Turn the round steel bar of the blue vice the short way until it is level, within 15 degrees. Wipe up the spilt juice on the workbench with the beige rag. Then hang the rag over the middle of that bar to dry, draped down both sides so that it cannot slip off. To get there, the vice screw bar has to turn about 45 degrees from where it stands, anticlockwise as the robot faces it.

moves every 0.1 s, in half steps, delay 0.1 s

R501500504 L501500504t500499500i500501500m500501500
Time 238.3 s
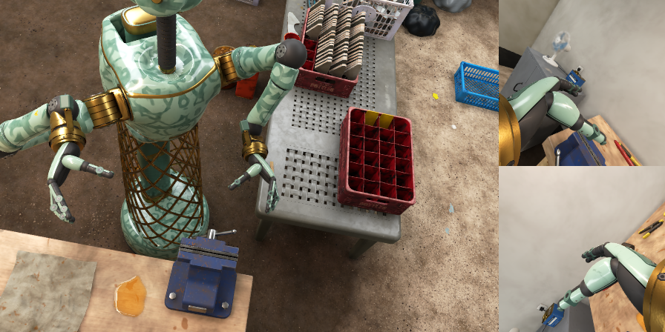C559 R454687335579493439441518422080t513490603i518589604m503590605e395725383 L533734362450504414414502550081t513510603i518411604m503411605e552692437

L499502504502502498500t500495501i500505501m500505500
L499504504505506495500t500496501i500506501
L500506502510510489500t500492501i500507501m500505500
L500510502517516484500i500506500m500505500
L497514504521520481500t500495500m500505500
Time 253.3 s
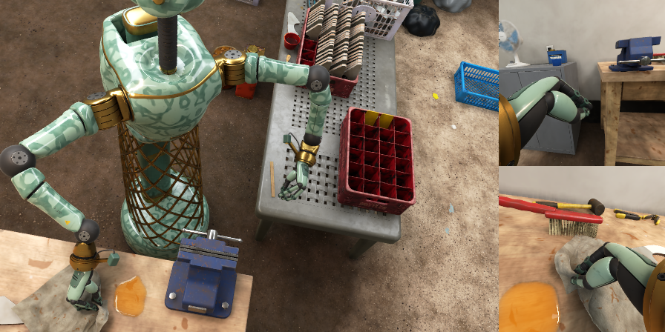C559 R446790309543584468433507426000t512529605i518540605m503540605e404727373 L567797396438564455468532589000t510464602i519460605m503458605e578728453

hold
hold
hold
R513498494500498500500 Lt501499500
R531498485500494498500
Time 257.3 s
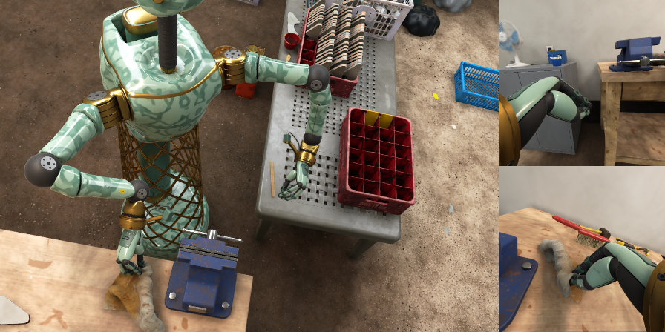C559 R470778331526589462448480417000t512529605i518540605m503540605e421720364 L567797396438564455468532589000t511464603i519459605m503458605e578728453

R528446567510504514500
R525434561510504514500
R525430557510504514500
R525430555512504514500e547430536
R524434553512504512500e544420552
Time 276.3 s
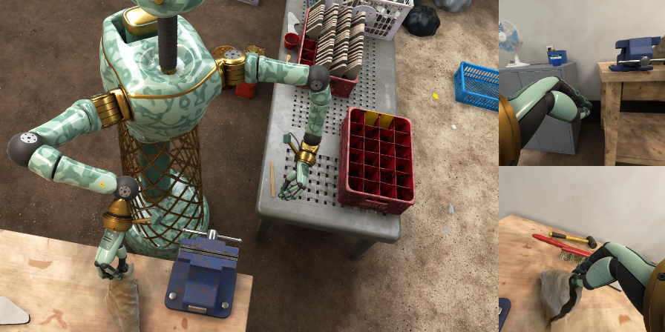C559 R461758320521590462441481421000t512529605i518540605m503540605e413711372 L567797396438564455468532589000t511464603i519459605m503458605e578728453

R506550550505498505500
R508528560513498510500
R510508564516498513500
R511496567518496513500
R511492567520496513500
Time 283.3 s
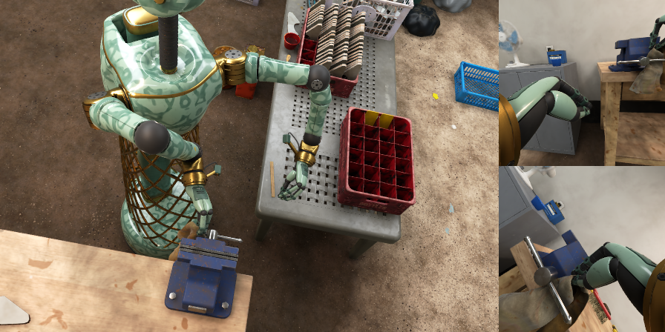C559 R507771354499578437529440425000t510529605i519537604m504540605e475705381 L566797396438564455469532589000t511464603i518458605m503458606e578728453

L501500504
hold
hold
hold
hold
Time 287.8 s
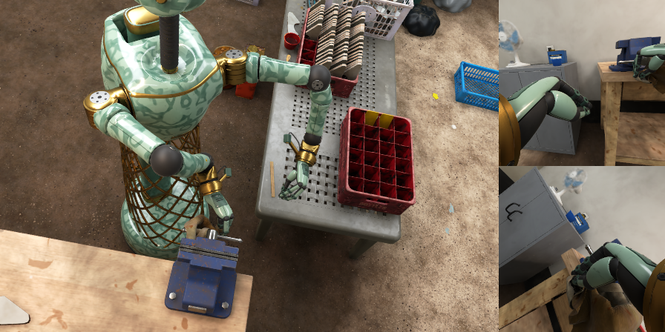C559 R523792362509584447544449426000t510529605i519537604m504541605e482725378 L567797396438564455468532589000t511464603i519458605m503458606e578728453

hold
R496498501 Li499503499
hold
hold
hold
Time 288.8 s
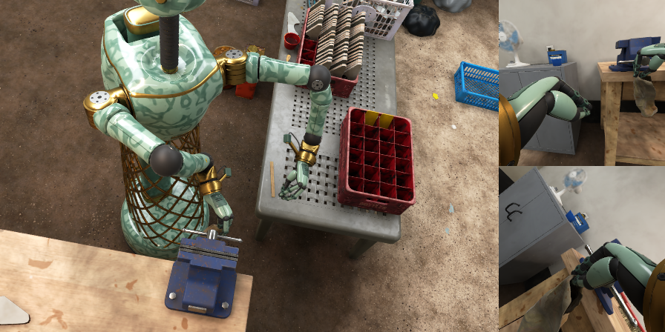C559 R523792362509584447544449426000t510529605i519537604m504541605e482724378 L567797396438564455468532589000t510464603i518461604m503458606e578728453

hold
hold
Lt501499499i500499500
hold
Li501499500
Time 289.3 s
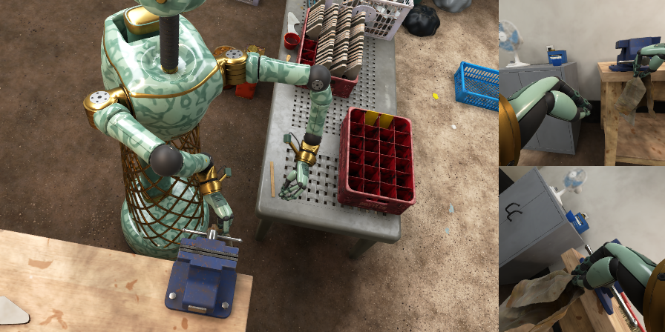C559 R523792362509584447544449426000t510529605i519537604m504541605e482724378 L567797396438564455468532589000t510465603i518461604m503458606e578728453

Lt500498499
hold
hold
Lt500499500
hold
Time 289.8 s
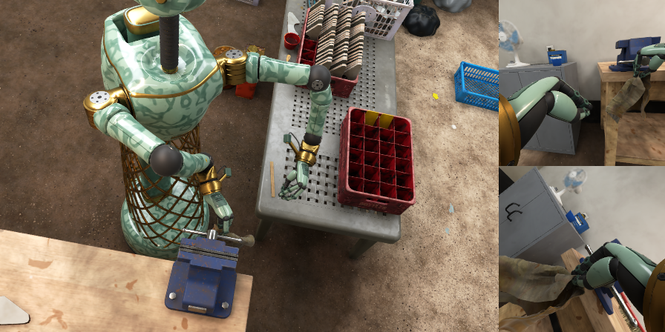C559 R523792362509584447544449426000t510529605i519537604m504541605e482724378 L567797396438564455468532589000t510465603i519461604m503458605e578728453

hold
hold
hold
hold
hold
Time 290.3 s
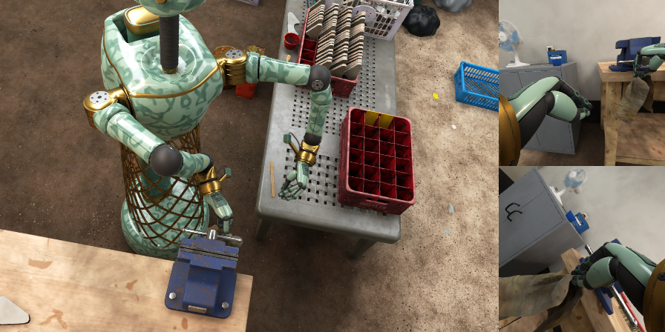C559 R523792362509584447544449426000t510529605i519537604m504541605e482724378 L567797396438564455468532589000t510465603i519461604m503458605e578728453

hold
hold
hold
hold
hold
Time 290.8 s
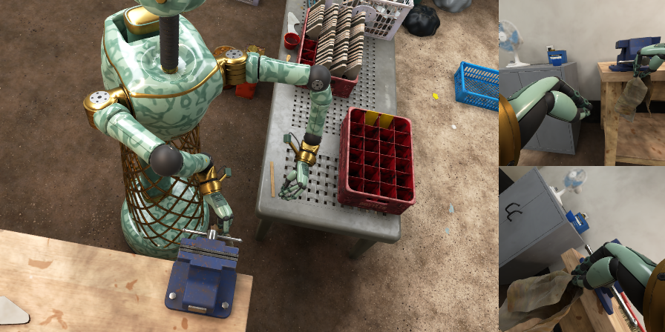C559 R523792362509584447544449426000t510529605i519537604m504541605e482724378 L567797396438564455468532589000t510465603i519461604m503458605e578728453

hold
hold
hold
hold
hold
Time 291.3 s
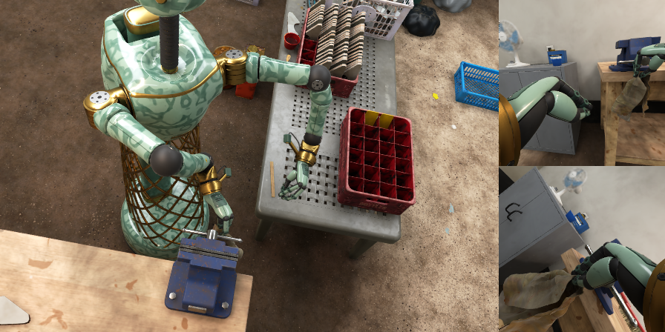C559 R523792362509584447544449426000t510529605i519537604m504541605e482724378 L567797396438564455468532589000t510465603i519461604m503458605e578728453

hold
hold
Lt501498499i500499500
hold
hold
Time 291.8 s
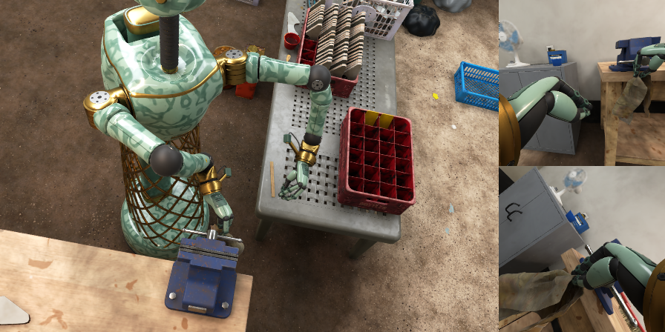C559 R523792362509584447544449426000t510529605i519537604m504541605e482724378 L567797396438564455468532589000t510465603i519461604m503458605e578728453

hold
hold
hold
hold
hold
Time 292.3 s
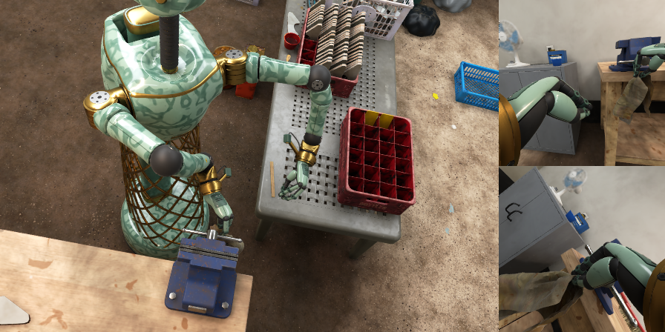C559 R523792362509584447544449426000t510529605i519537604m504541605e482724378 L567797396438564455468532589000t510465603i519461604m503458605e578728453

hold
hold
hold
hold
hold
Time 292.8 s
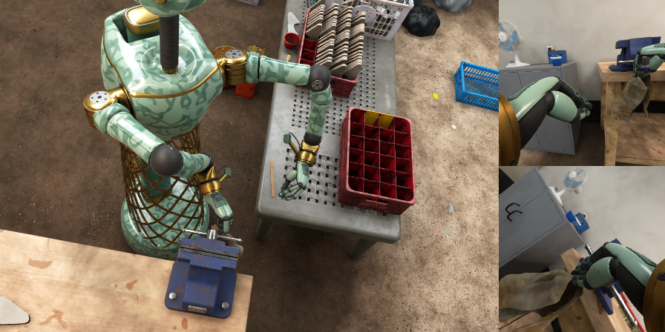C559 R523792362509584447544449426000t510529605i519537604m504541605e482724378 L567797396438564455468532589000t510465603i519461604m503458605e578728453

Lt500499500
hold
Li500498501
hold
hold
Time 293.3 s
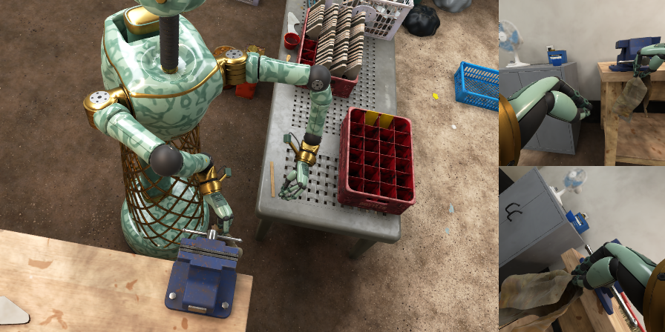C559 R523792362509584447544449426000t510529605i519537604m504541605e482724378 L567797396438564455468532589000t510465603i519460605m503458605e578728453

hold
Li500501500
hold
hold
Lt500499500
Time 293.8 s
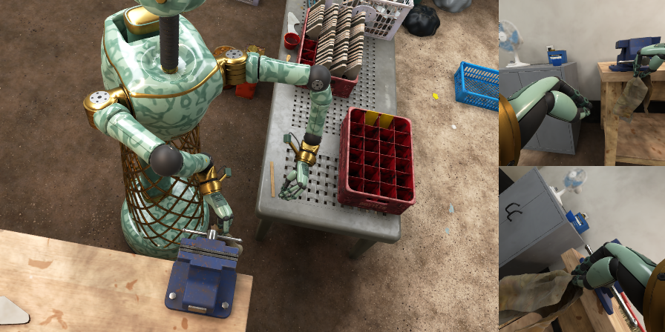C559 R523792362509584447544449426000t510529605i519537604m504541605e482724378 L567797396438564455468532589000t510465603i519459605m503458605e578728453

hold
Li499501499
hold
hold
Li500502500
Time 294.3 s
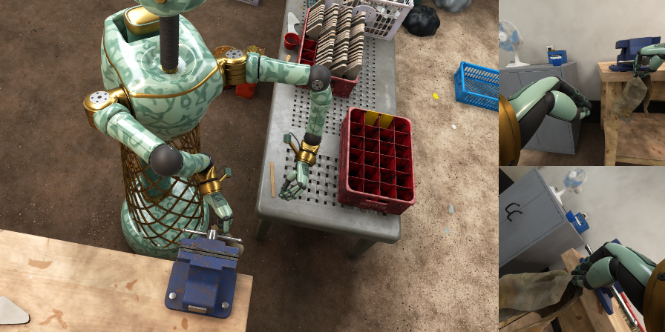C559 R523792362509584447544449426000t510529605i519537604m504541605e482724378 L567797396438564455468532589000t510465603i518459605m503458605e578728453

Lt500498500
hold
hold
hold
Lt500499499
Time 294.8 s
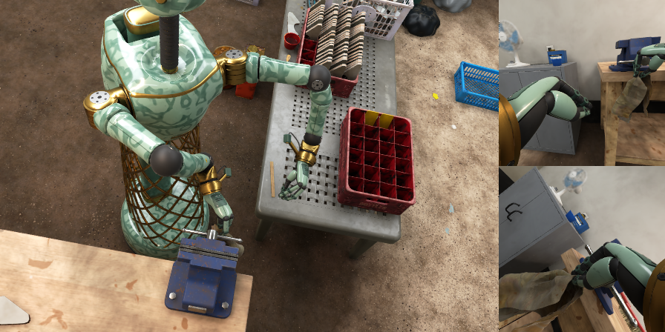C559 R523792362509584447544449426000t510529605i519537604m504541605e482724378 L567797396438564455468532589000t510464603i519459605m503458606e578728453

hold
Li499502499
hold
hold
hold
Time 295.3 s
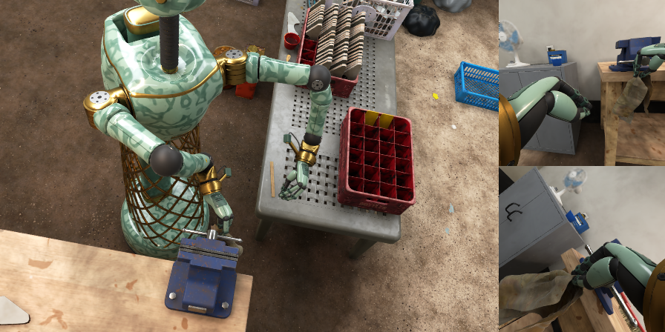C559 R523792362509584447544449426000t510529605i519537604m504541605e482724378 L567797396438564455468532589000t510465603i518460605m503458606e578728453

hold
hold
hold
hold
Lt500498500
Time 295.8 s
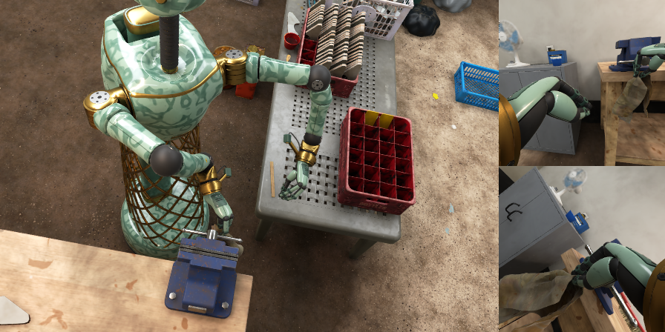C559 R523792362509584447544449426000t510529605i519537604m504541605e482724378 L567797396438564455468532589000t510465603i518460605m503458606e578728453

hold
hold
hold
R496498501
R485496504504506499500
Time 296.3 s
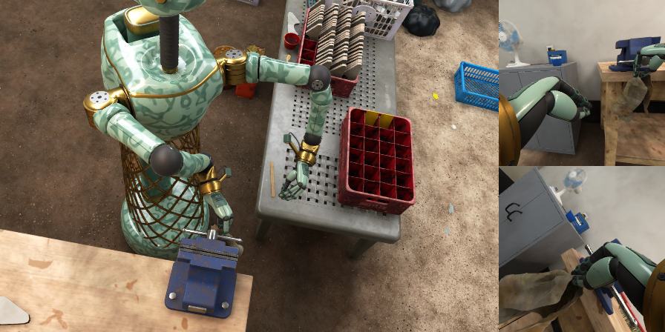C559 R523792362509584447544449426000t510529605i519537604m504541605e482724378 L567797396438564455468532589000t510464603i518459605m503458606e578728453

R472494508508512499500
R455490513512520498500
R439486516517528497500
R433482515519530497500t503512496
R431478513519532497500t503514496i498495498
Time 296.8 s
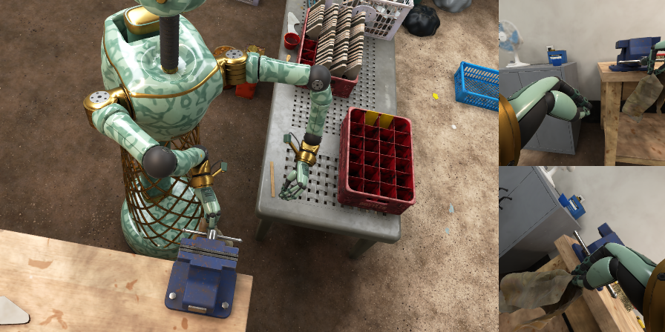C559 R512789365502590456529458414000t510529605i519537604m504541605e479722375 L567797396438564455468532589000t510464603i518459605m503458606e578728453

R430476507519532497500t504516495i498494497m500497499
R429474503519532497500t504517494i498493496m500496498e458466483
R430472497518532499500t504519494i498491496e450462484
R433470489516530499500t504520493i498489495m501495498
R443476475508522501500
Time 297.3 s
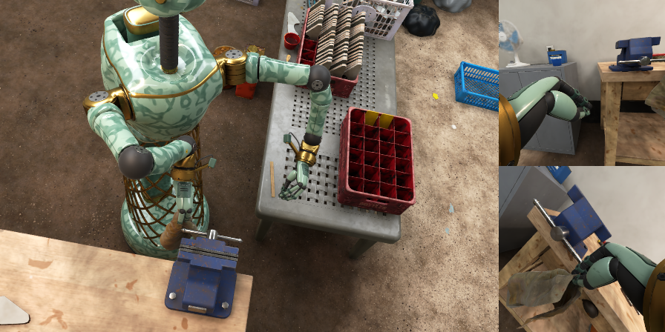C559 R493782366494596474500474404000t510530605i519538604m503541605e467714369 L567797396438564455468532589000t510464603i518459605m503458606e578728453

R456482458499512506500i497491495m501494497
R474490449490500509500t504517494i498492496m500495497
R491496446484492510500t504512496i499494497m500497498
R507500455478486511500t504511497i500494498
R522500467474480510500t504513496i500493497m500496498
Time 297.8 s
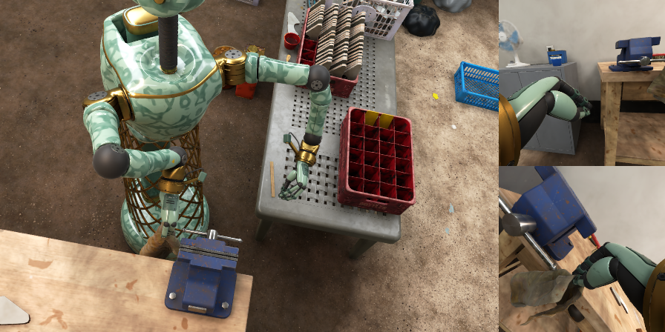C559 R486779353488594468499468405000t509530605i517539604m504542605e456710367 L567797396438564455468532589000t510464603i518459605m503458606e578728453

R531500483472476510500t504511497i499494498
R537502494472476508500t504510497i499495498m500497499
R540500501475478506500
R540496504479480505500
R542484513490488498500t504512497i499495498e533492524
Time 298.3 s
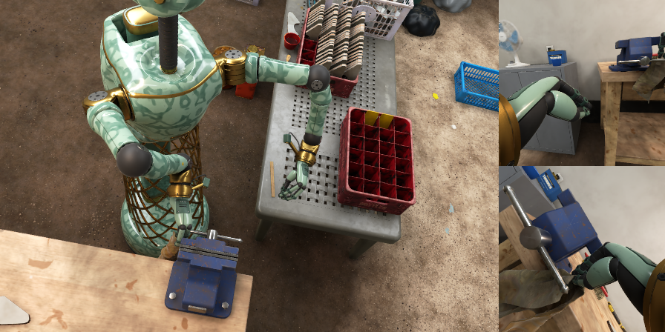C559 R494779348489582444520447418000t510530605i518538604m503541605e467712370 L566797396438565455469532589000t510464603i518459605m503458606e578728453

R553472523503498494500t504514496i499494497m501497498e518476523
R566464531510504491500t504516495i499493497m501497498e504474515
R518498511500500502500t504518494i499492496m501497498 L517506509
R517498509500500502500 L515506507
Rm500495497 L507504497
